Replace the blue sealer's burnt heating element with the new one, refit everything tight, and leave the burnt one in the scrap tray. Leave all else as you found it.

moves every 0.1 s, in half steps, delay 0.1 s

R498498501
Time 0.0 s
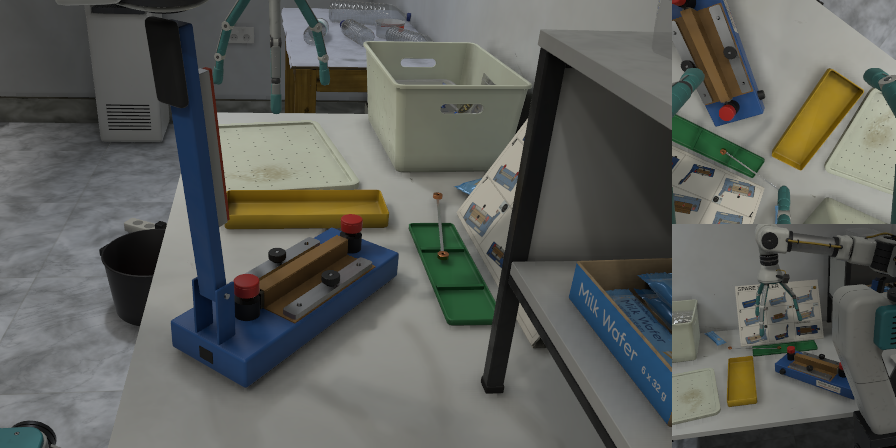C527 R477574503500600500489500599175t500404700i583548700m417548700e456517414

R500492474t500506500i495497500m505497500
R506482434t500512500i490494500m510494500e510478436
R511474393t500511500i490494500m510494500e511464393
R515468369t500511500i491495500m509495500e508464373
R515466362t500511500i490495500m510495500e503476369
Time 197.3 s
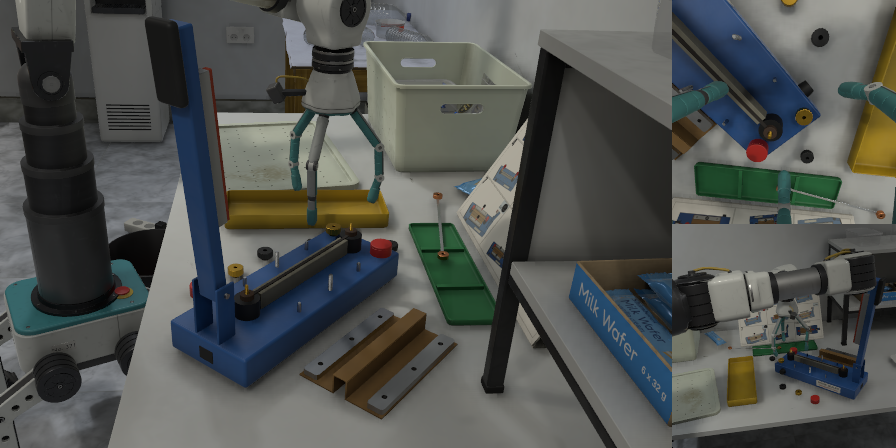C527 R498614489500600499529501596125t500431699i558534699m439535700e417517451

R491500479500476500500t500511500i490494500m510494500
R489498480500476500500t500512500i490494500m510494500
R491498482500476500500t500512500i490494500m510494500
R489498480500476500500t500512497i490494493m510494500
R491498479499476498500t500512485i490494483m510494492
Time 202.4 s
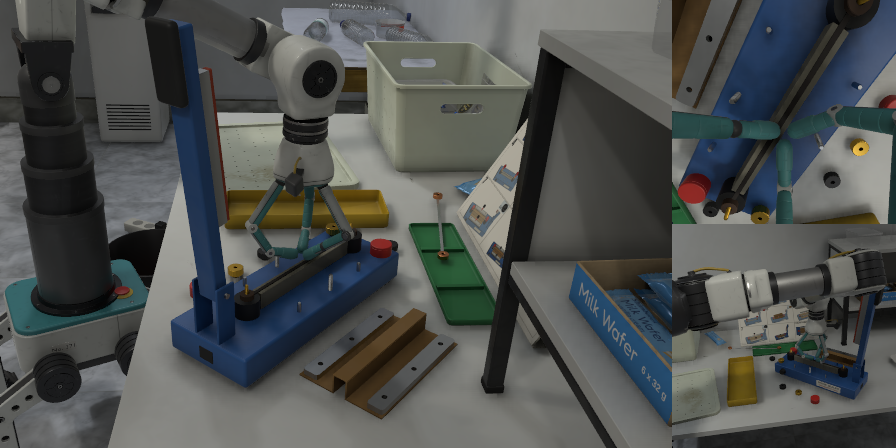C527 R489631463499600501420498560009t500489668i509505668m491506668e409515449

hold
R497504503
hold
hold
Rt500501501i497499500m502498500
Rt500504501i496498500m504497500
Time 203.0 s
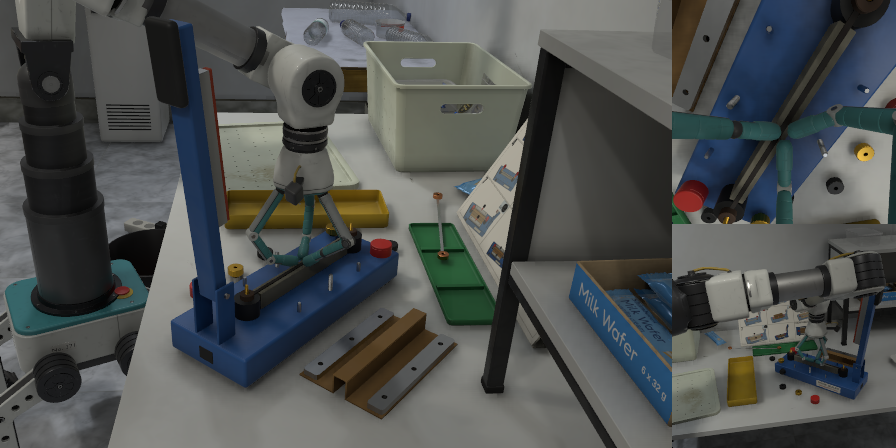C527 R490633463499600501420499560008t500490666i509505668m491506668e409516449

Ri496497500m504497500
Rt500504501i500499500m504497500
Rt500504501i501500500m505497500
Rt500499500i499499499m501499499
Rt500501499i496496497m503496497
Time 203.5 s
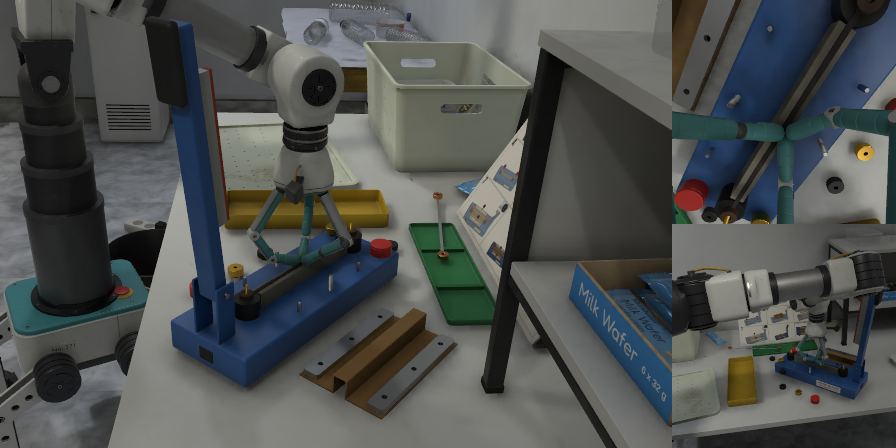C527 R490633463499600501420499560002t500493667i507505668m495505669e409516449

Rt500502498i495496497
Ri496497498
Ri497497498m502497498
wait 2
R496498501492500491500
R496492501485500481500
R494486502480500475500
R495482504480500472500
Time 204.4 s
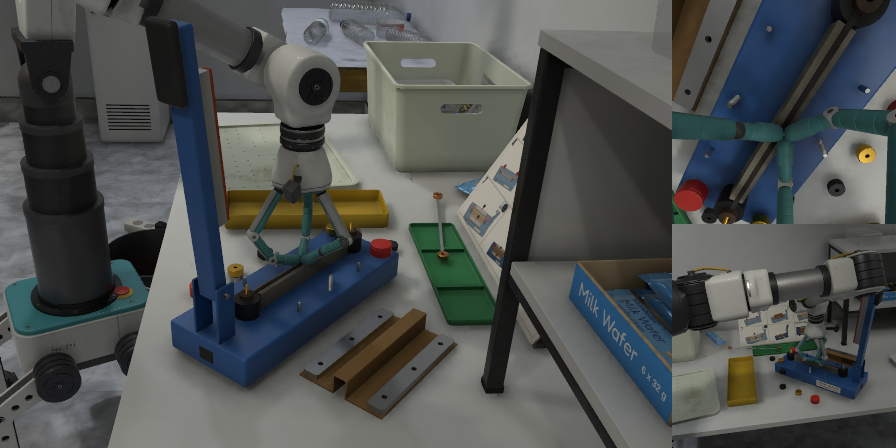C527 R490633463502600498420503560001t500492666i506504667m495504667e408515449

R495484504486500480500
hold
hold
R498496501499500498500
hold
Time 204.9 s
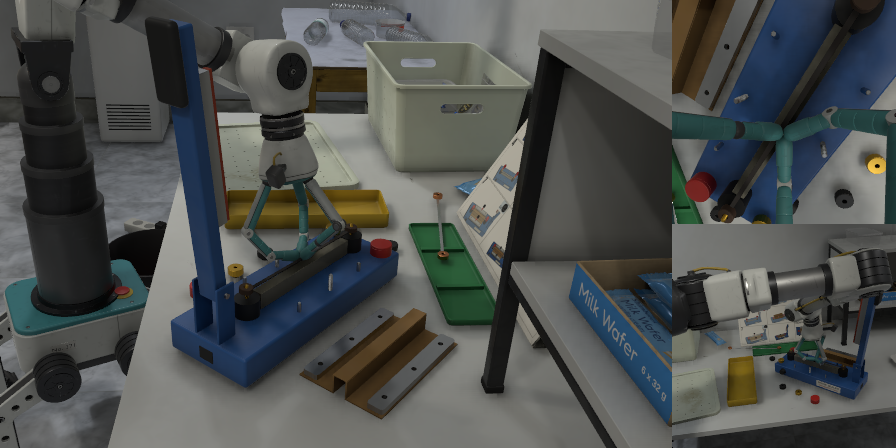C527 R490631463514598489422518559001t500492667i506503667m495503667e402513448

R498496501
hold
R500492503499500498500
R500486503497500497500
R500484503496500495500
Rt500503499
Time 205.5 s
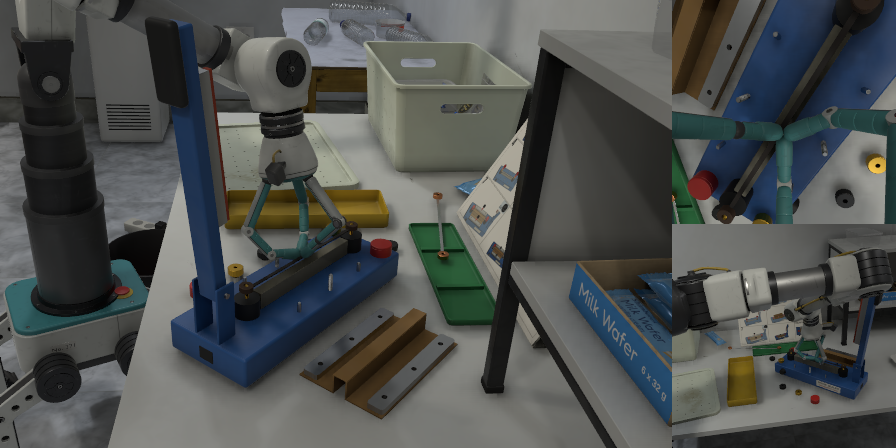C527 R490630463515598488422519559001t500492667i506503667m495503667e402513448

hold
R498496501
hold
hold
R497490503
R497484503
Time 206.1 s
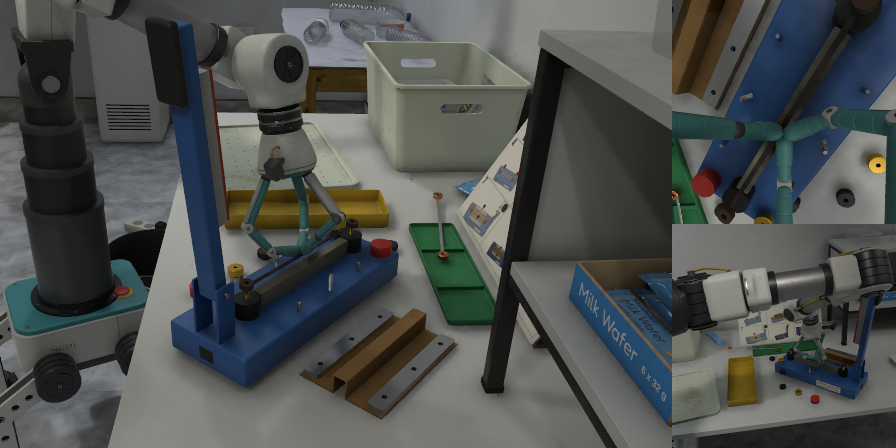C527 R490629462516598487422521559001t500492668i506503667m495503667e401513448

hold
hold
hold
hold
R498488501
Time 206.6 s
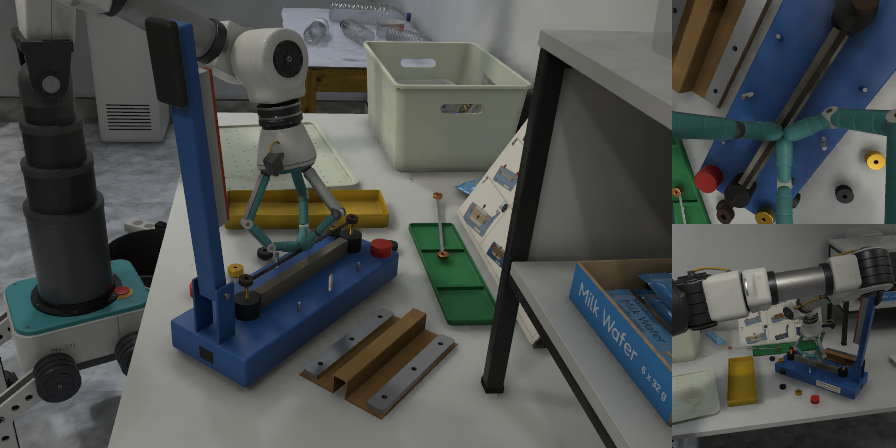C527 R490627463516598487422521559001t500492668i506503667m495503667e400512448

R498478504
R499468514501500502500e494504499
R498464530501502502500
R498464555501512502500
R499466578501524502500
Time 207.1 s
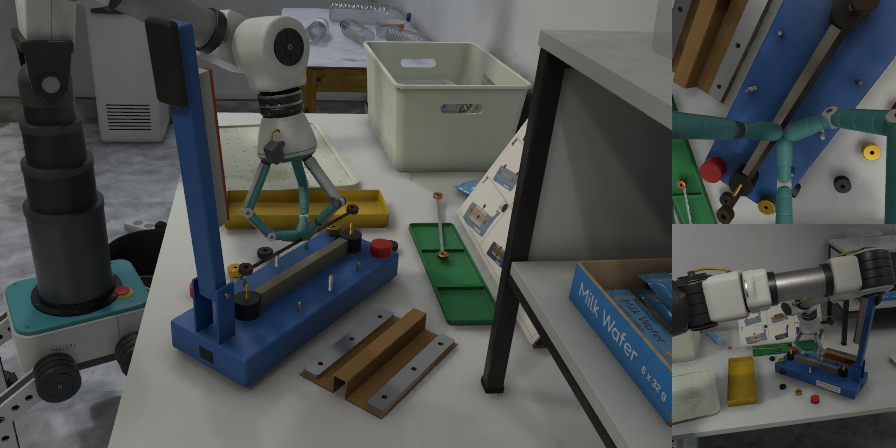C527 R490623465516598488422520560001t500492668i506503667m495503667e399512448

R498476602501532502500
R496484619501536502500e562522507
R496492632501538502500e578526511
R495494637501540502500e591530517
R497496639501540502500e601530524
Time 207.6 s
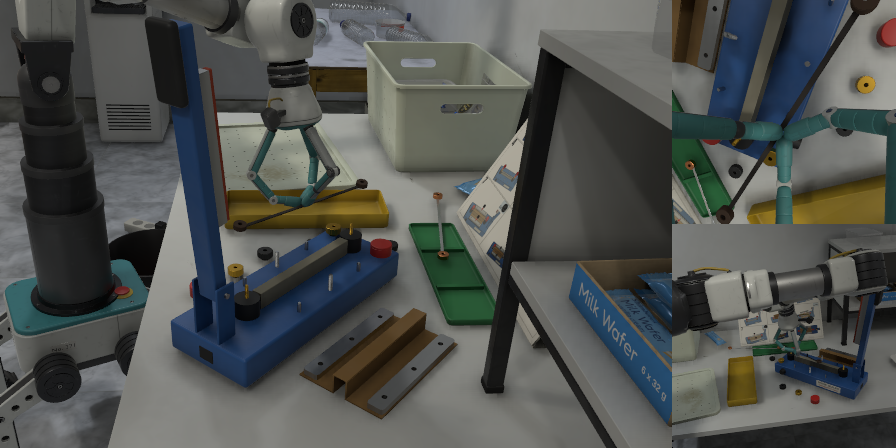C527 R490619486512598485437519575001t500492668i506503667m495503667e407515449

R497498639501538502500e606528530
R497498639501538502500e613526538
R497498639501538502500e615528544
R495502637501540502500
R494508633502540499500
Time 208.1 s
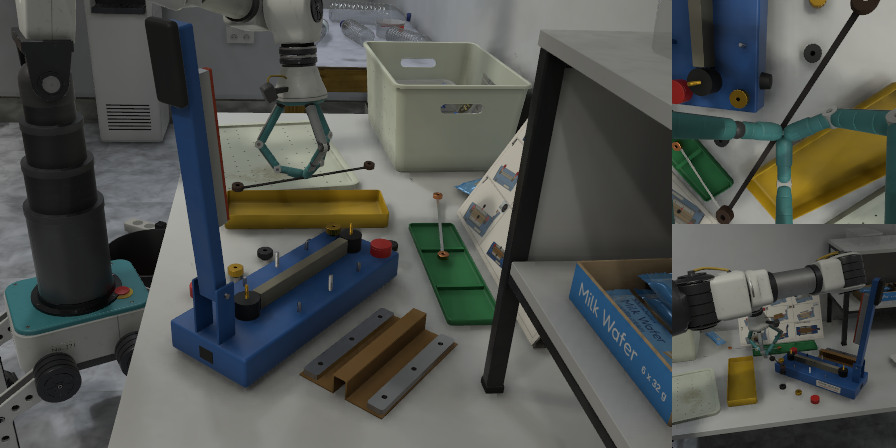C527 R490619512507598483458518589001t500492668i506503667m495503667e428520455

R496528622502540499500
R496546609503538500500
R496562601503538500500
R494564592503536500500
R494548566500528500500
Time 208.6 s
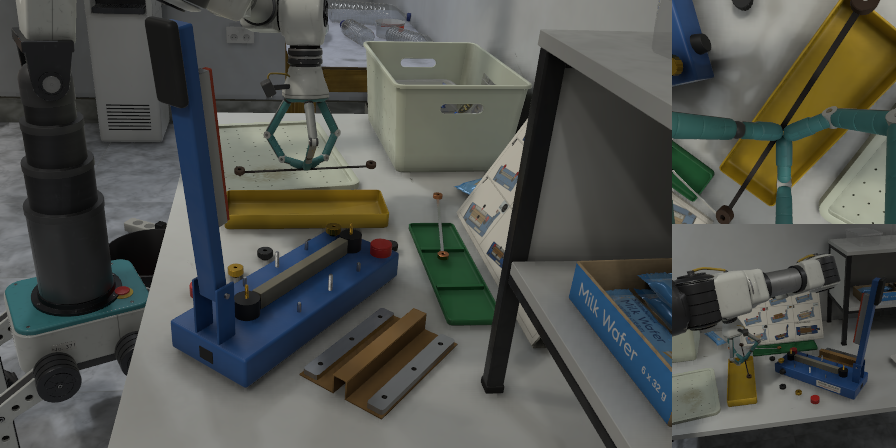C527 R489627535503598483483517597001t500492668i506503667m495503667e450526467

R495526538
hold
R498500504
R498498501502500499500
hold
hold
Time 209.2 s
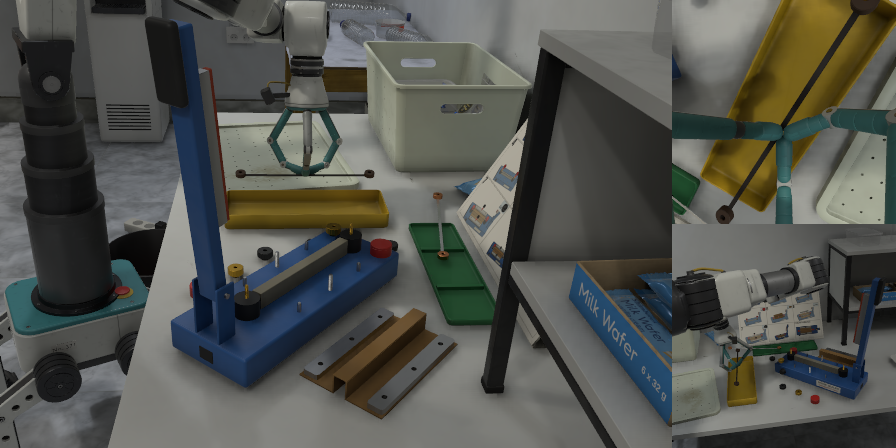C527 R489632542501598482493518598001t500492668i506503667m495503667e457529474

R499522496504498499500
R499546493507498499500
R501564492510498500500
R499568493511498501500
R500564497511498501500
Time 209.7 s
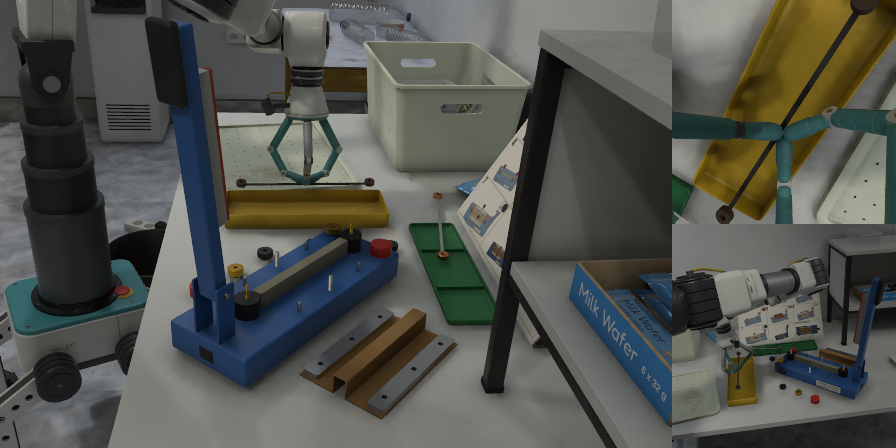C527 R489638541501599485492515599001t500492668i506503667m495503667e457530473

R499558498511498501500
R497548500513498500500
R497536500
R497520500509500498500
R498508501504500499500
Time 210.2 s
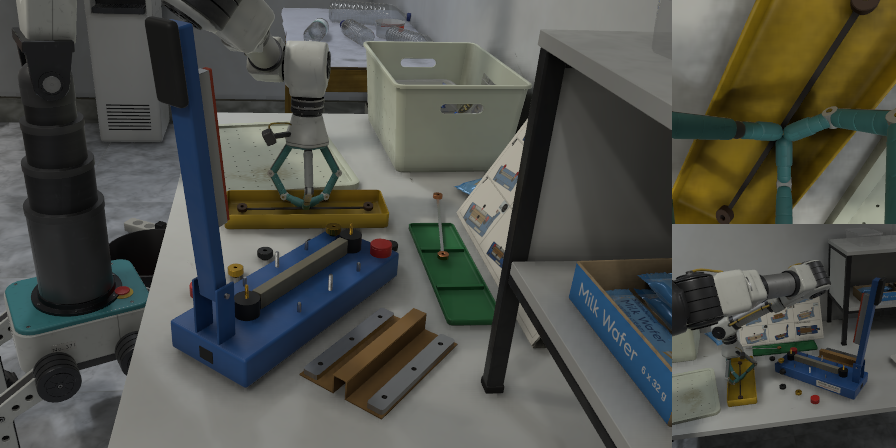C527 R489649541500600493491507599001t500492668i506503667m495503667e456532473

R497502500
hold
hold
hold
hold
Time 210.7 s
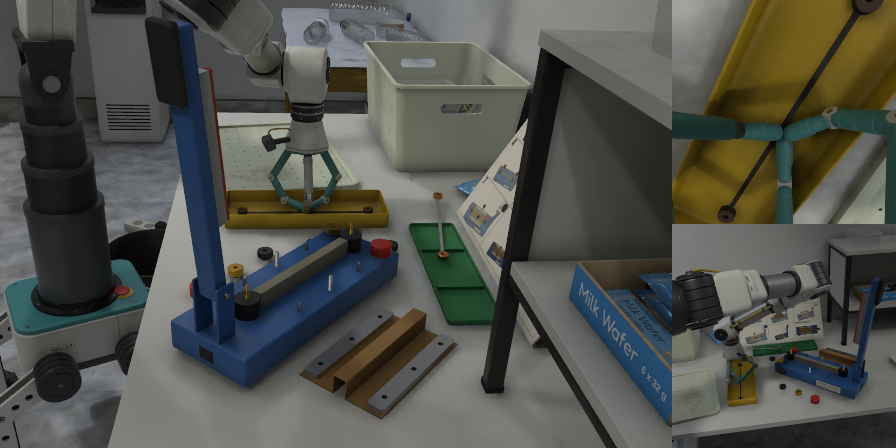C527 R489650541501600495491505599001t500492667i506504667m495504667e455532472

Rt500502499i498498499m502498499
Rt500501500i499499500m501499500
Rt500499500i501500500m499500500
Rt500498500i501501500m499501500
Rt500497500i502501500m498501500
Rt500497500i503502500m497502500
Rt500495500i506503500m494503500
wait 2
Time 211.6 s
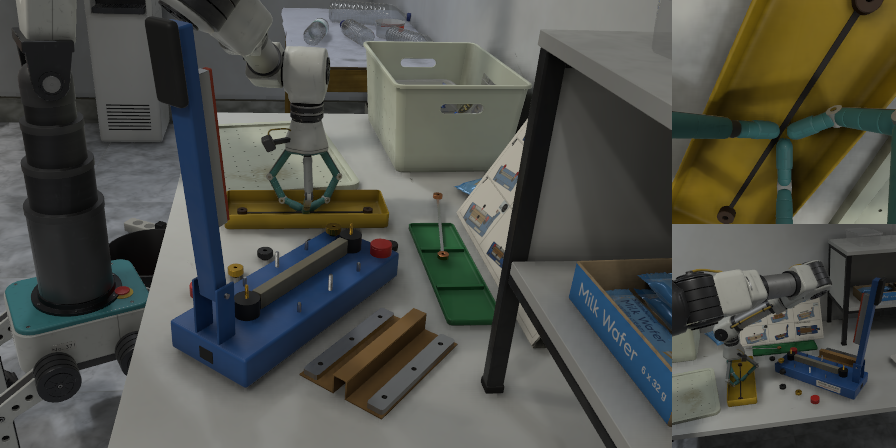C527 R489651541501600495491505599010t500487667i510506667m491506667e455532472

hold
R498494501502502499500
R499476498506516501500
R499454498510530500500
R503438497510542500500
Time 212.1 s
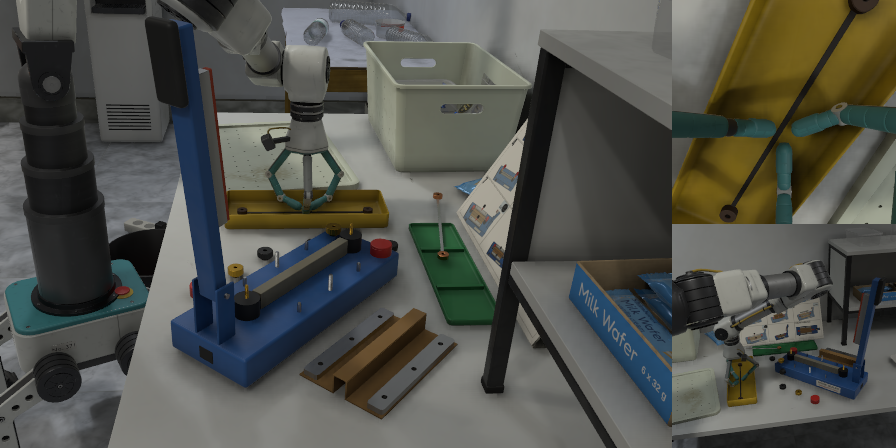C527 R489649541500600496494504600016t500485667i513507667m488507668e455532472

R510436497507548499500
R529450495503550500500
R548466492501550502500
R561478487500550500500
R567484487500550500500
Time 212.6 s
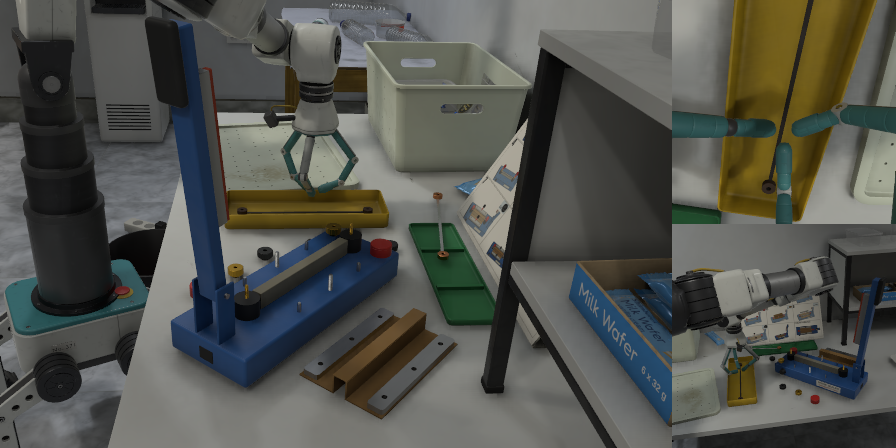C527 R494640540500600500526500596016t500485667i513507667m488507668e451528468

R568484486500550500500
R570486488500550500500
R570486485500550500500e522494518
R570486485500550500500e524494520
R571484486499550498500e525496521
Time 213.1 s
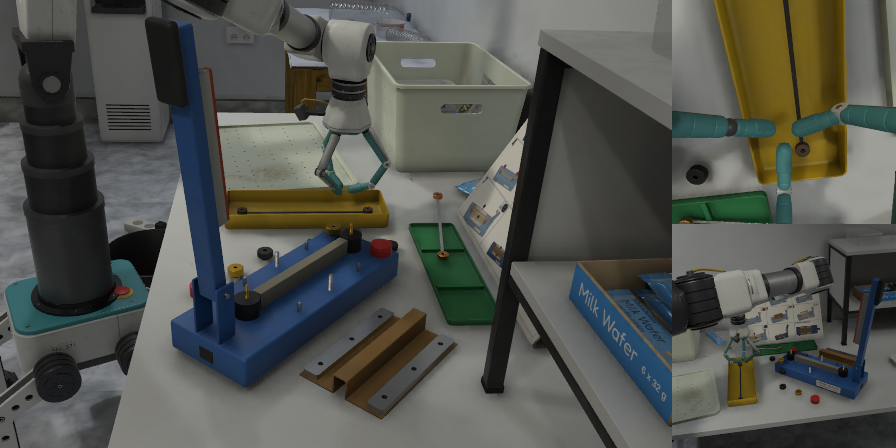C527 R508638537500600500557500582016t500485667i513507667m488507668e454528471

R570486488499550498500
R568486486499550498500
R568486486500550500500
R568484486502552499500
R568486486500550500500
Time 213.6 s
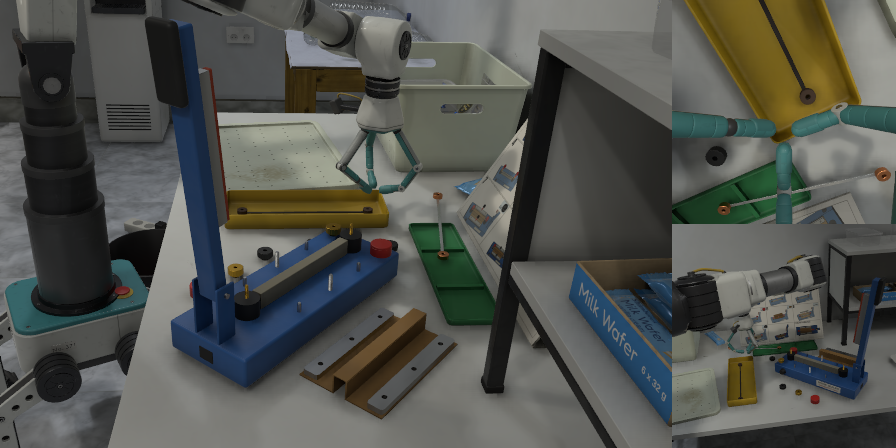C527 R522635534500600500581500558016t500485667i513507667m488507668e459528475

R570486488499550498500
R570486488499550498500
R570486488499550498500
R568486486500550500500
R568484486502550499500
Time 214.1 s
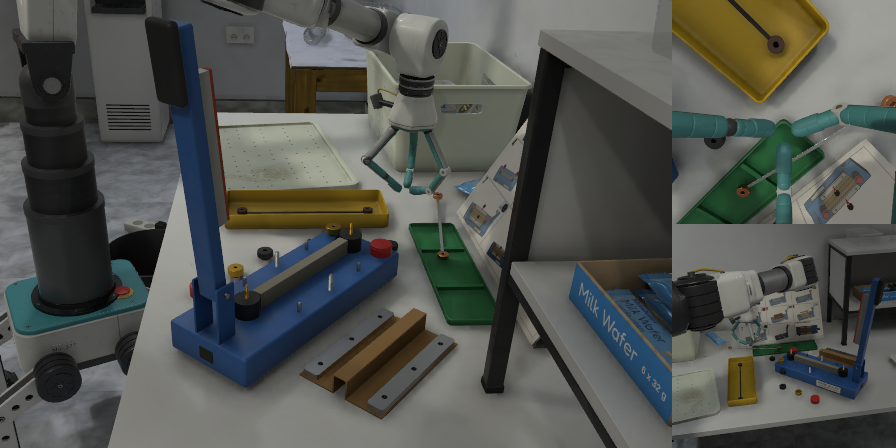C527 R536633531500600500596500527016t500485667i513507667m488507668e464529480

R568486486502550499500
R568486486499550498500
R565486488499548498500
R546488491499536498500
R525492496
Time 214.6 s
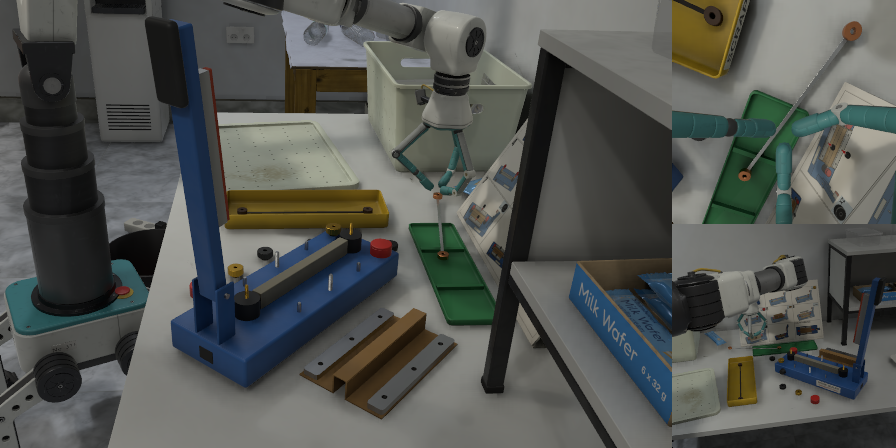C527 R550631528500600500600500494016t500485667i513507667m488507668e470530488

hold
hold
hold
hold
R497522497t500501499i499499499m501499499
R498548494500498500500t500502499i497498499m503498499
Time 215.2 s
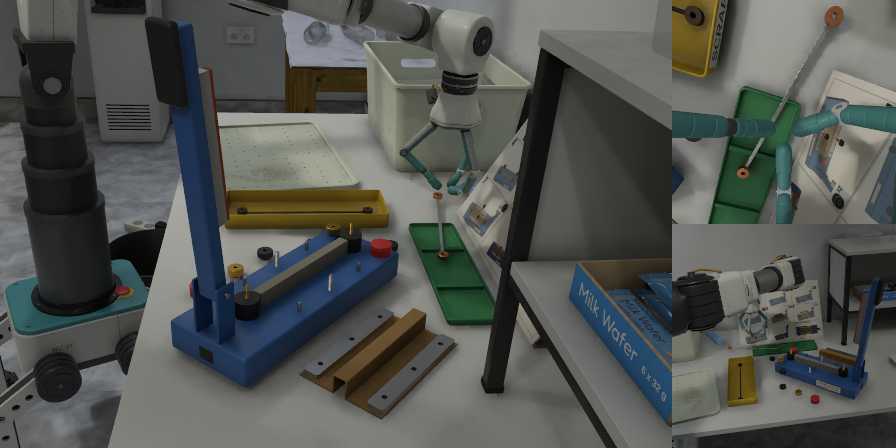C527 R552631528500600500599500488016t500485667i513507667m488507668e471530490

R497568493t500501500i499499500m501499500
R498570494t500502500i498499499m502499499
R497562497500498500500t500500501i499500500m501500500e511524527
R497552500t500500501i500500501m499501501
R497540500
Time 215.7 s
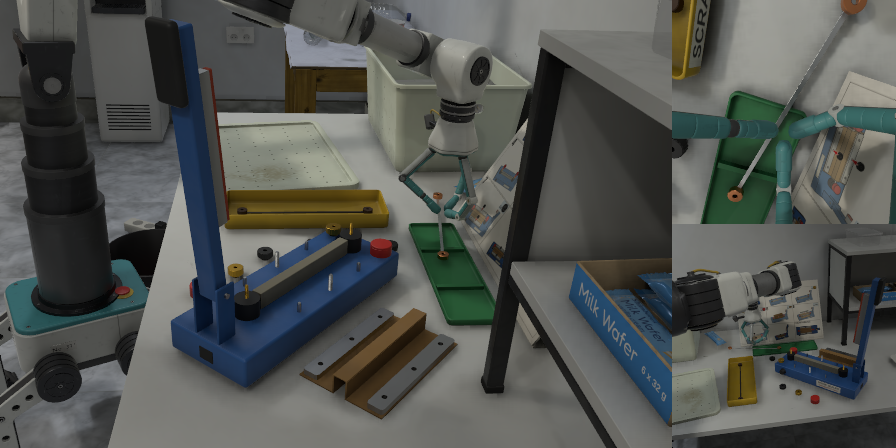C527 R552643527500600500599500489011t500487667i510506666m490506667e473535493

R496530501
R496518501
hold
hold
hold
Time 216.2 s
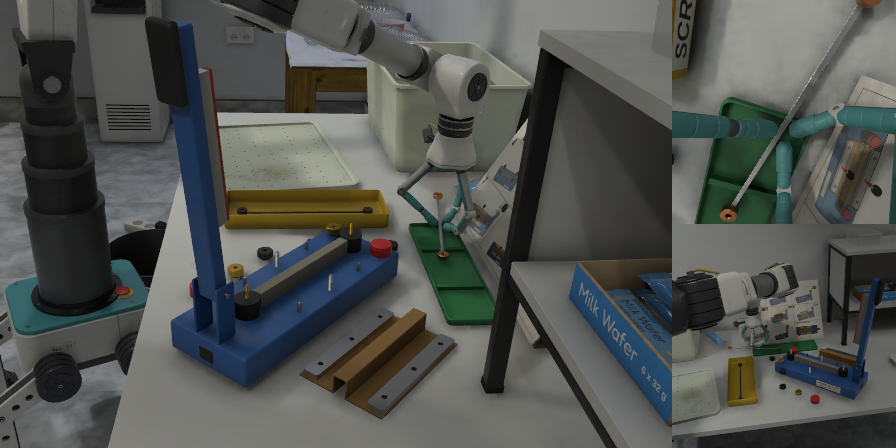C527 R552649527500600500599500489013t500487668i511506668m489507668e474537495

hold
Rt500505500i495498500m504497500
hold
Rt500505500i496497500m505497500
Rt500501500i496497500m505497500
Rt500501499i499499499m501499499
Rt500503498i497498497m502498497
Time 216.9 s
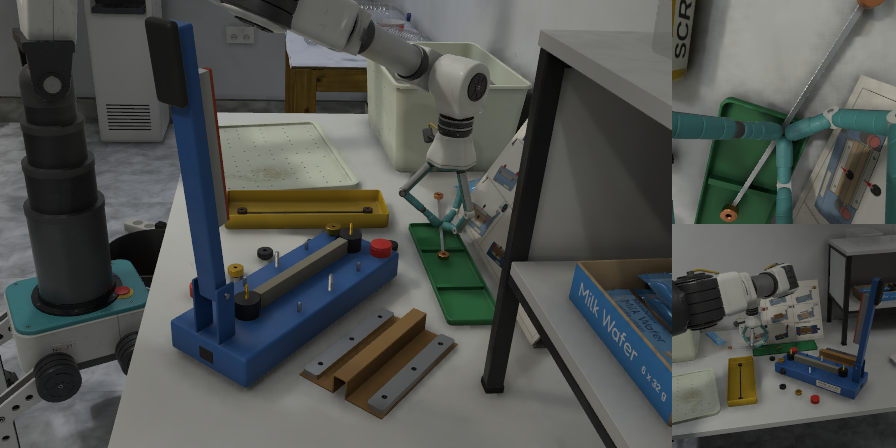C527 R552649527500600500599500489003t500492668i506504668m494504668e474537495

R497494500
R497488500t500503499
R497476500i498498499m503498499
R497464503
R497462503
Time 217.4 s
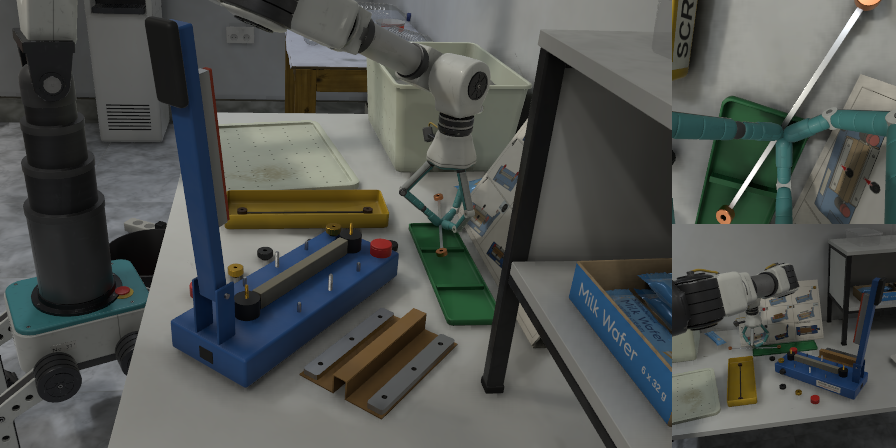C527 R552648526500600500599500489001t500492667i505504667m494504667e473536495

R497472503
hold
hold
hold
R484468487501504502500
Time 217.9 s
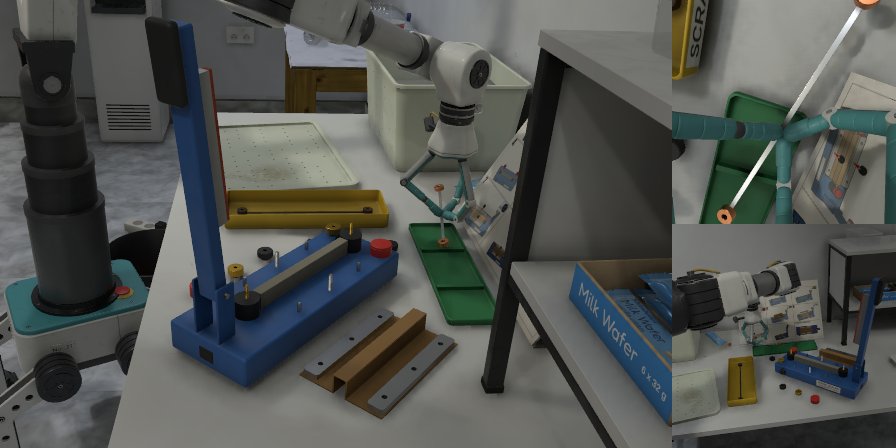C527 R552643527500600500599500489001t500492668i505504667m494504667e473535493

R471440474503508503500
R460416460502512506500
R454408455502514506500
R451414452502514509500
R446422446502516509500
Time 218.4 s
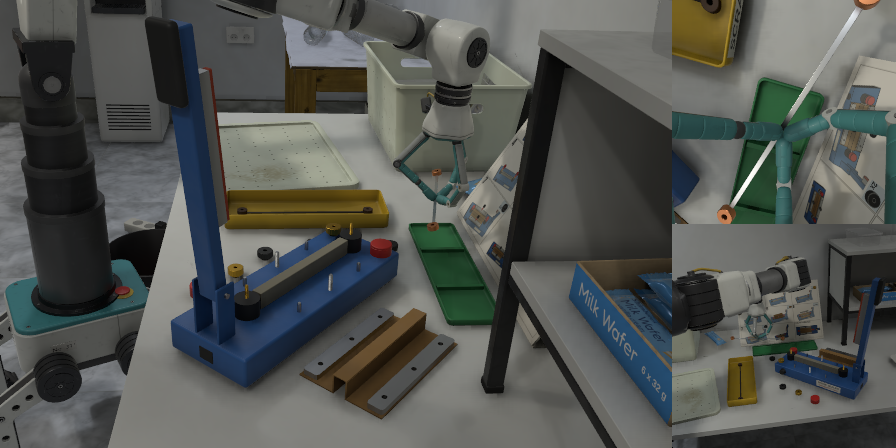C527 R547632521498600502599502483001t500492668i505504667m494504667e468531486

R435442432503518510500
R423460421503520510500
R414476410503522510500
R408484405504524512500
R406486403504524512500
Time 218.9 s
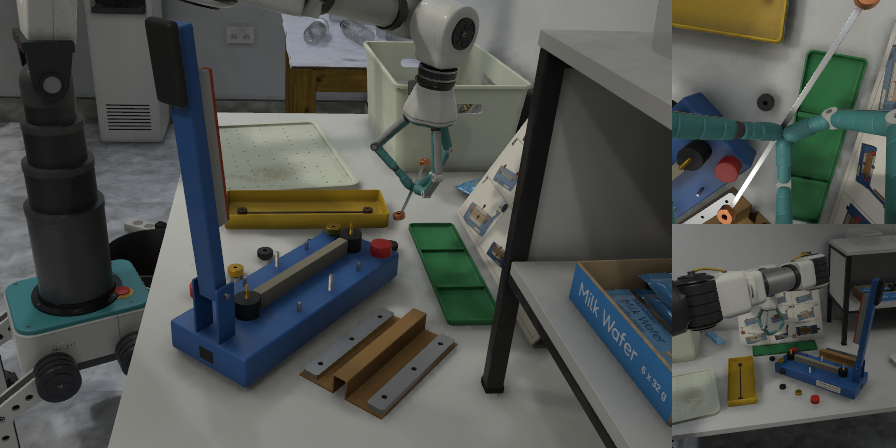C527 R533622507492600504595509471001t500492668i505504667m494504667e456526473

R406488403504524512500
R406488403503524513500
R406490403503526513500
R406490403504526515500e426486457
R406490403506526513500e427488461
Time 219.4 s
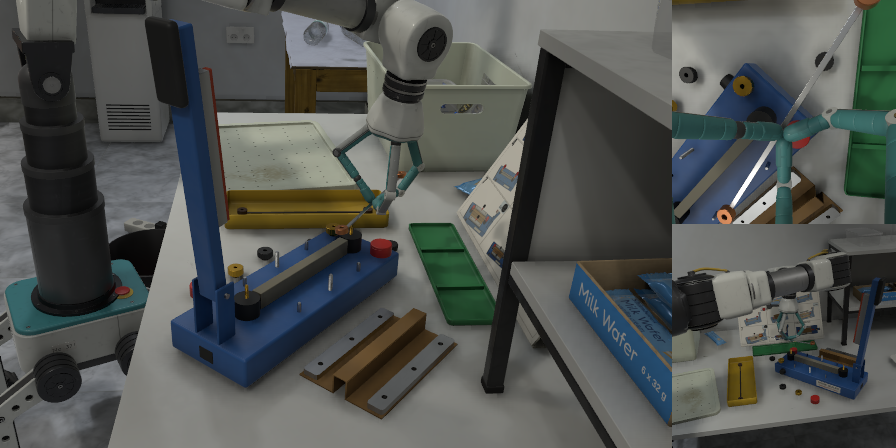C527 R515621488485599509588517456001t500492668i505504667m494504667e440522461

R410494408504524512500e430490467
R415498414503522510500e436492472
R426508424502516509500
R435514432502510506500
R442520441501506504500
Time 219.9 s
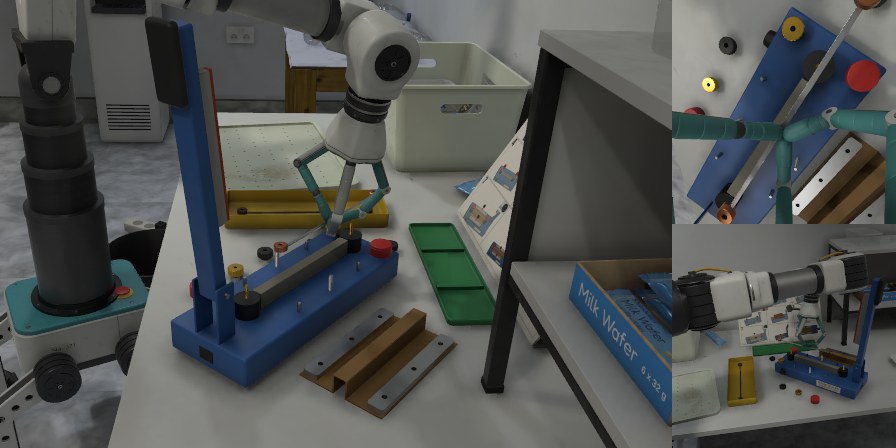C527 R498621471480597514579524444001t500492668i505504667m494504667e426519454

R447522447500504503500
R461516462500504503500
hold
hold
R494498499
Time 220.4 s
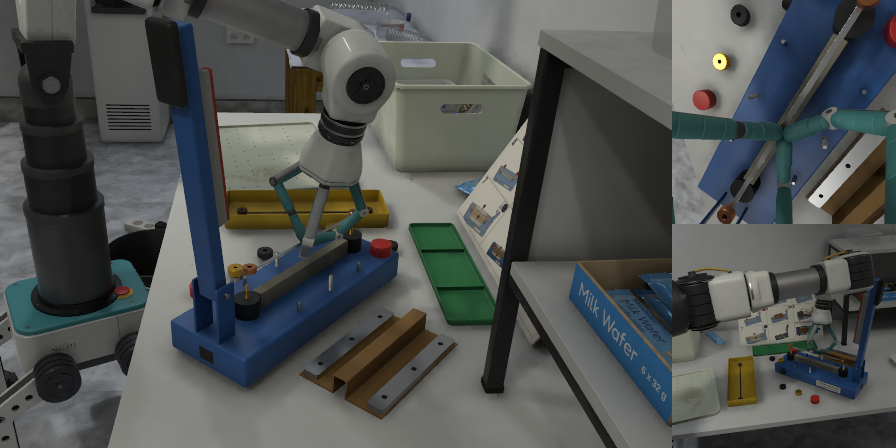C527 R490624463479596515577526442001t500492668i505504667m494504667e420518452

hold
hold
R493502498509500508500
R492508493518500513500
R493512495518500513500
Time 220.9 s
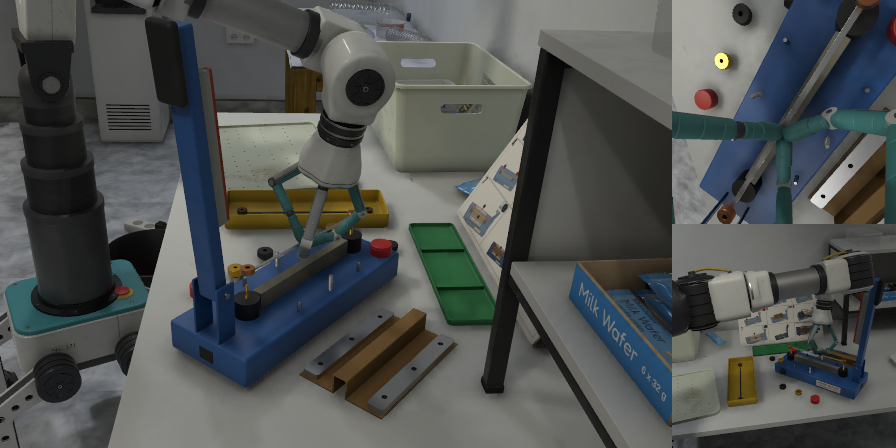C527 R490625463477596517576529442001t500492668i505504667m494504667e420518452

R496512498
R496506501
hold
hold
hold
R498500501
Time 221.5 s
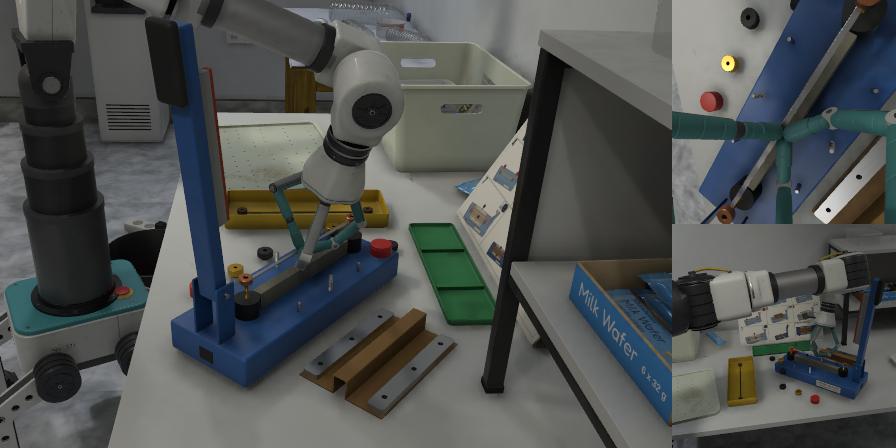C527 R489627462472593524575536444001t500492668i505504667m494504667e424519453

R498502501
R498506501
R498508501
R498510501
R498510501
R498508501
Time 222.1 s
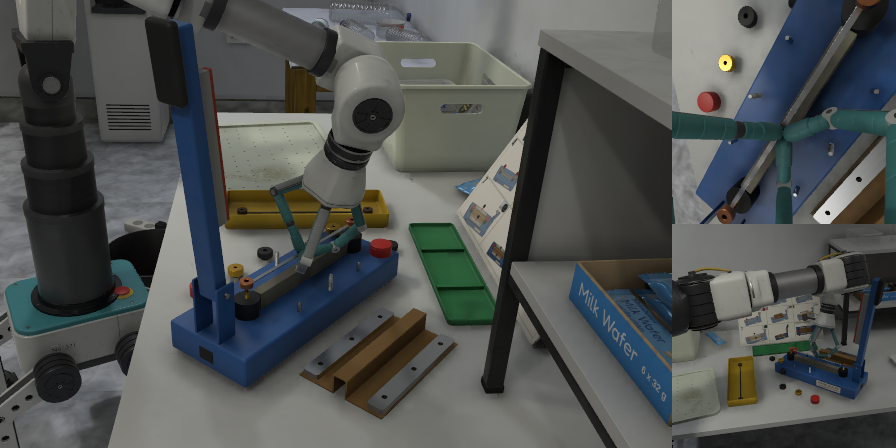C527 R489628462472593524575536444001t500492668i505504667m494504667e425519454

hold
hold
hold
hold
R496500501494500492500
R494504502486500483500
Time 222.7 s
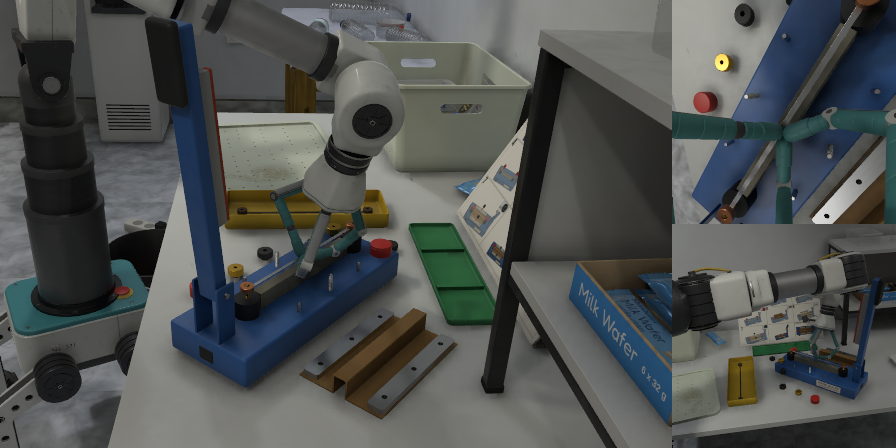C527 R489630462472593524575536444001t500492668i505504667m494504667e426520454

R493508501477500472500e444488481
R493508503474500465500e431488478
R494506502470500460500
R494504505473500460500
R495502504480500469500
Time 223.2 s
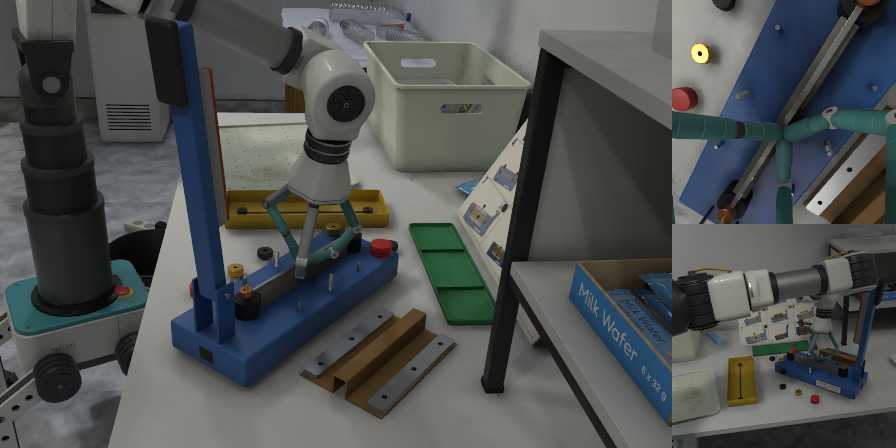C527 R490632461488599510579515441001t500492668i505504667m494504667e415517451

R497500505
hold
hold
hold
hold
